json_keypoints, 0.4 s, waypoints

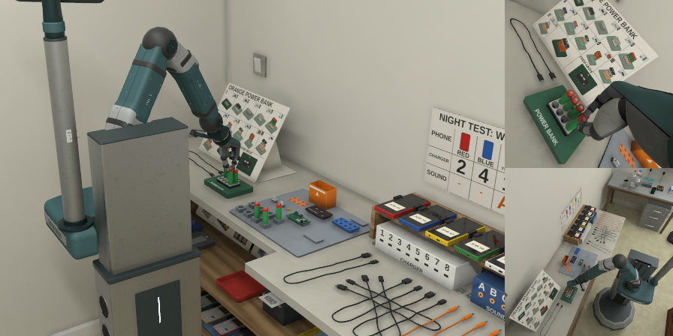R 255 -486 96, 1 -3 -100, 35 -94 3, 6, tips 16 31 124, 16 60 125, 7 45 63. Base. Camera -1553 620 960, 77 -51 -38, -55 -83 0
{"arm": {"points": [254.0, -482.1, 215.8, 250.5, -473.5, 95.4, 259.7, -498.2, 96.2], "thumb": [15.6, 31.3, 123.9], "index": [15.6, 60.4, 125.0], "middle": [6.9, 45.1, 62.6]}, "base": [0.0, 0.0, 0.000]}

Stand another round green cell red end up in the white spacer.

{"arm": {"points": [254.0, -482.2, 215.9, 249.8, -471.8, 95.5, 260.3, -500.0, 96.5], "thumb": [15.7, 28.7, 123.9], "index": [15.5, 62.9, 125.0], "middle": [6.8, 44.2, 64.2]}}
